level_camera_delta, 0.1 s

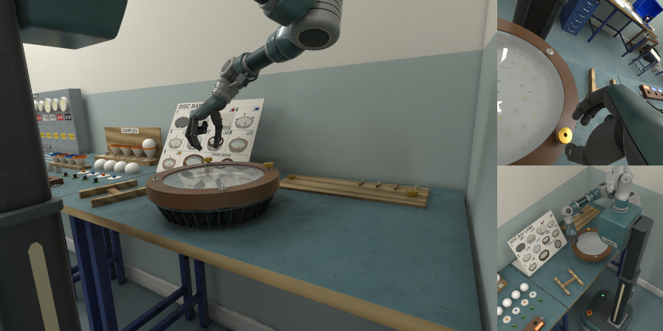R -123 107 820, 0 100 1, -92 0 -39, 33, tips 15 23 125, 24 71 125, 7 71 125, -10 40 66, -22 39 59. Base. Camera 249, -1 21 98, 100 5 0

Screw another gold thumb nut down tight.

R499500500500453499499t500500500i500499500m500500500r500500500l500500500 B500500500
